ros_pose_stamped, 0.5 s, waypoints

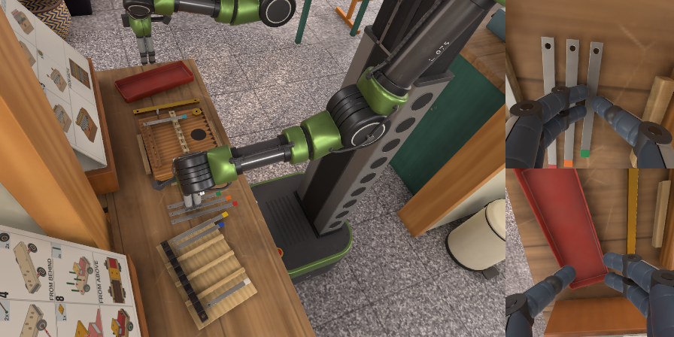R 527 -344 146, -1 0 -100, -1 100 0, 28, tips 0 -23 145, 12 22 147, -12 22 147. L 520 104 18, 0 0 -100, 1 -100 0, 4, tips 0 11 146, 12 -10 146, -12 -10 147. Base. Camera 618 556 808, -30 -51 -81, -92 36 12
right_pose: {position: {x: 0.5266, y: -0.3444, z: 0.1464}, orientation: {x: 0.005, y: -1.000, z: 0.000, w: 0.004}}
right_gripper: {position: 0.0282}
right_thumb: {thumb_x: 0.0000, thumb_y: -0.0230, thumb_z: 0.1453}
right_index: {index_x: 0.0115, index_y: 0.0221, index_z: 0.1467}
right_middle: {middle_x: -0.0115, middle_y: 0.0224, middle_z: 0.1466}
left_pose: {position: {x: 0.5204, y: 0.1036, z: 0.0181}, orientation: {x: 1.000, y: 0.005, z: -0.001, w: 0.001}}
left_gripper: {position: 0.0036}
left_thumb: {thumb_x: 0.0000, thumb_y: 0.0108, thumb_z: 0.1457}
left_index: {index_x: 0.0115, index_y: -0.0098, index_z: 0.1464}
left_middle: {middle_x: -0.0115, middle_y: -0.0099, middle_z: 0.1467}
base: {forward: 0.0000, left: 0.0000, turn_left: 0.000}

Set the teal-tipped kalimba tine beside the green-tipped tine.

right_pose: {position: {x: 0.5265, y: -0.3445, z: 0.1465}, orientation: {x: 0.005, y: -1.000, z: 0.000, w: 0.004}}
right_gripper: {position: 0.0286}
right_thumb: {thumb_x: 0.0000, thumb_y: -0.0229, thumb_z: 0.1452}
right_index: {index_x: 0.0115, index_y: 0.0222, index_z: 0.1466}
right_middle: {middle_x: -0.0115, middle_y: 0.0231, middle_z: 0.1465}
left_pose: {position: {x: 0.5205, y: 0.0226, z: 0.1122}, orientation: {x: 1.000, y: 0.005, z: -0.001, w: 0.001}}
left_gripper: {position: 0.0059}
left_thumb: {thumb_x: 0.0000, thumb_y: 0.0117, thumb_z: 0.1459}
left_index: {index_x: 0.0115, index_y: -0.0108, index_z: 0.1465}
left_middle: {middle_x: -0.0115, middle_y: -0.0109, middle_z: 0.1470}
base: {forward: 0.0000, left: -0.0001, turn_left: 0.000}
